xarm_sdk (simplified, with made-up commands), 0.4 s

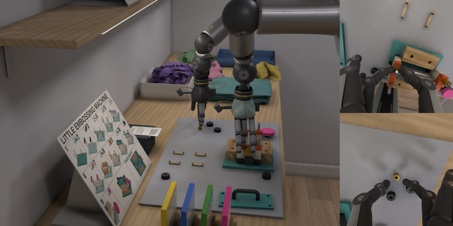R 592 -228 52, 0 0 -100, 24 -97 0, 27, tips 0 -23 145, 23 102 129, 0 22 147, -23 102 129. L 411 71 111, 0 0 -100, 25 -97 0, 10, tips 0 15 144, 23 -82 144, 0 -12 146, -23 -79 145. Base. Camera 337 1568 765, 19 -92 -35, -98 -21 -1
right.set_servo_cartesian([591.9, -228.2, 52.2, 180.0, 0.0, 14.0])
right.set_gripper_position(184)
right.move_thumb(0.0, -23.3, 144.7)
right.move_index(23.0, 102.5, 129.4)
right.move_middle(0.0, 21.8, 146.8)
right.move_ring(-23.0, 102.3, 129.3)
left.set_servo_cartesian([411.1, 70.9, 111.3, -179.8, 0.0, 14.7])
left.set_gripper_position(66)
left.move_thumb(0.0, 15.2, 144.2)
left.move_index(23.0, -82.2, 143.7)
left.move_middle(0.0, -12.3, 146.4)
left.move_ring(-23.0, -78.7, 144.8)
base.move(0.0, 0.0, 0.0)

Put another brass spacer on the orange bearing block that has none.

right.set_servo_cartesian([591.9, -228.1, 52.2, 180.0, 0.0, 14.0])
right.move_thumb(0.0, -23.4, 144.7)
right.move_index(23.0, 101.8, 130.0)
right.move_middle(0.0, 21.4, 146.7)
right.move_ring(-23.0, 101.8, 129.8)
left.set_servo_cartesian([411.3, 71.4, 107.7, -179.9, 0.0, 14.6])
left.set_gripper_position(0)
left.move_thumb(0.0, 7.7, 141.1)
left.move_index(23.0, -82.7, 143.4)
left.move_middle(0.0, -0.2, 141.0)
left.move_ring(-23.0, -78.9, 144.7)
base.move(0.1, 0.1, 0.0)
